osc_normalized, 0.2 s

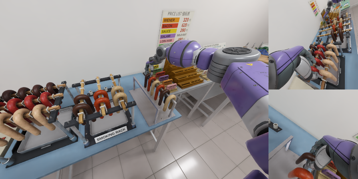R 687 -362 957, -3 0 -100, 100 1 -3, 30, tips 15 24 124, 24 69 126, 6 70 126, -10 40 66. L 507 404 1118, 0 0 -100, -71 71 0, 30, tips 15 -24 125, 24 -69 125, 6 -69 125, -10 -40 66. Base. Camera 169 -31 1312, 71 -28 -64, -37 -93 0

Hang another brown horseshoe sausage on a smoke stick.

[0.000, 0.000, 0.000, 0.000, 0.000, 0.000, 0.59, 0.000, 0.012, 0.000, 0.000, -0.019, 0.000, 0.000, -0.019, 0.000, 0.000, 0.000, 0.000, 0.000, 0.000, 0.000, 0.000, 0.000, 0.000, 0.37, 0.000, 0.000, 0.000, 0.000, 0.000, 0.000, 0.000, 0.000, 0.000, 0.000, 0.000, 0.000, 0.000, 0.000, 0.000]
